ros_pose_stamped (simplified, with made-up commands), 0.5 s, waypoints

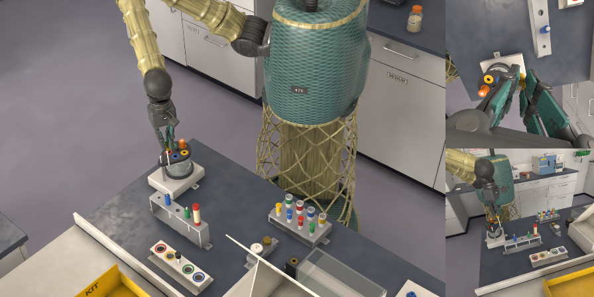R 640 -343 264, 1 0 -100, 61 -79 1, 12. Base. Camera 1975 354 1556, -70 -26 -67, -31 95 -5
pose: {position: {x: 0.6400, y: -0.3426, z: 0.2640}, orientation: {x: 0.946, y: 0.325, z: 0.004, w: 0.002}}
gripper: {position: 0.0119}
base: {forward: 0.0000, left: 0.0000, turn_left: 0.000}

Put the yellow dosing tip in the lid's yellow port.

pose: {position: {x: 0.5432, y: -0.3300, z: 0.2577}, orientation: {x: 0.964, y: 0.264, z: 0.000, w: 0.002}}
gripper: {position: 0.0000}
base: {forward: 0.0001, left: 0.0000, turn_left: 0.000}
